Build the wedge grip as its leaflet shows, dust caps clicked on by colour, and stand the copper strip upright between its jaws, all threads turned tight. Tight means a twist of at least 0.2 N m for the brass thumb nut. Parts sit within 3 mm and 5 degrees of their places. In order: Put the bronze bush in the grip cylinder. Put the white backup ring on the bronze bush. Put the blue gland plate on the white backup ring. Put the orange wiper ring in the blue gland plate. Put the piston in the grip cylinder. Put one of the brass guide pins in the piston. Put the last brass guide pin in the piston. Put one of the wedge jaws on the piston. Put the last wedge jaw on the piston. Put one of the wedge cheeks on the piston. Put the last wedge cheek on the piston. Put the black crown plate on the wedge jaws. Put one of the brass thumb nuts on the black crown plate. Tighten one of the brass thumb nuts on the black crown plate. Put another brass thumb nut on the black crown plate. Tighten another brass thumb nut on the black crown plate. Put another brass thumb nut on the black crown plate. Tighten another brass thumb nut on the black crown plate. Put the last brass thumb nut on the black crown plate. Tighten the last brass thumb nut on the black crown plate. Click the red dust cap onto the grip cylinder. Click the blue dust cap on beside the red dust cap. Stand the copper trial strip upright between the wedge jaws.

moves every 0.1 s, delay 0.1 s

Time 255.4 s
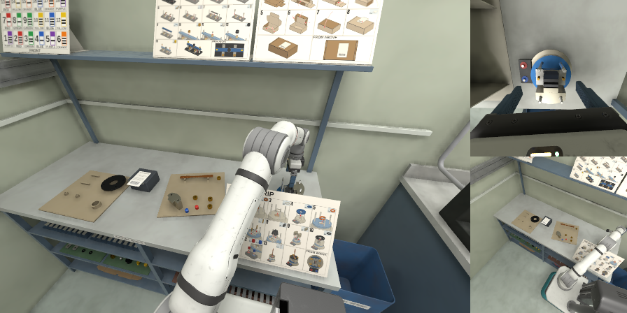C536 R561651417501600500509500600102e517561343 E423536

R434506506500486501500
R434507506500486501500
R435507505500487500500
R435507503500487500500
R434506502500487501500
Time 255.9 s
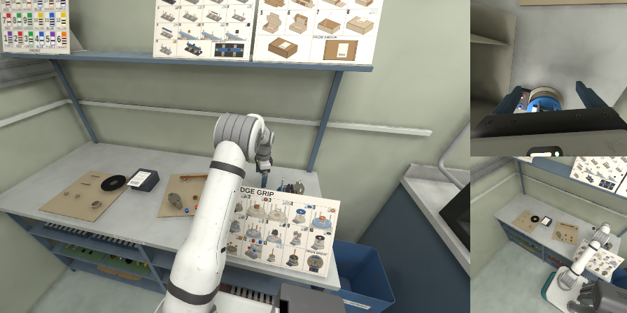C536 R526655420501600500484500599102e500552344 E423536

R434506501499486501500
R435506500500486500500
R435507498500487500500
R435507496500488501500
R435506495500487501500
